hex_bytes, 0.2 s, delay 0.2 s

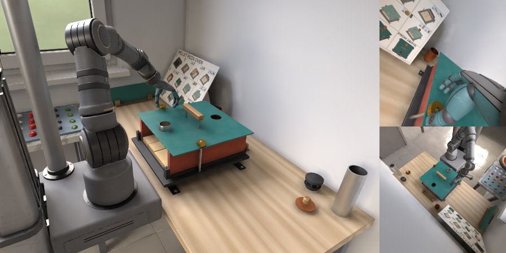R -79 436 983, 0 100 0, 99 0 17, 54, tips 11 2 104, 18 68 106, 3 69 106. Base. Camera 601, 2 48 88, 100 -4 0

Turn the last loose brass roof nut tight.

7BC8517FC8008008008BA8028297FE800800800800800800800800800
